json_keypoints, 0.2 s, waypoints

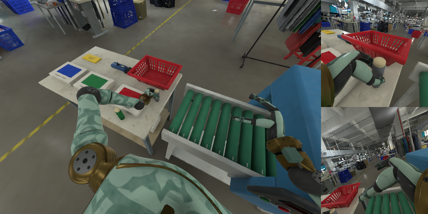R 415 -127 1139, 38 88 -29, 91 -30 29, 81, tips 13 -10 103, 18 89 104, 3 90 105. L 512 263 890, 62 -44 -65, -57 -82 0, 37, tips 13 -14 105, 18 -64 106, 4 -63 105. Camera 118 32 1436, 49 25 -84, 45 -89 0
{"right": {"points": [369.0, -232.3, 1173.9, 369.0, -112.2, 1123.9, 460.4, -142.1, 1153.2], "thumb": [12.6, -10.3, 103.3], "index": [17.8, 89.0, 104.3], "middle": [3.4, 89.6, 105.3]}, "left": {"points": [437.2, 315.7, 967.7, 495.6, 239.7, 889.9, 528.2, 286.6, 889.7], "thumb": [12.8, -13.9, 104.7], "index": [17.7, -64.5, 105.7], "middle": [3.5, -62.9, 105.4]}}

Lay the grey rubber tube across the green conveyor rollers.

{"right": {"points": [369.1, -232.2, 1174.0, 369.1, -112.0, 1123.9, 460.6, -142.0, 1153.4]}, "left": {"points": [436.9, 316.0, 967.5, 501.9, 249.4, 889.9, 521.4, 276.9, 890.1], "thumb": [12.8, -23.9, 104.7], "index": [17.7, -58.5, 105.7], "middle": [3.6, -57.9, 105.4]}}
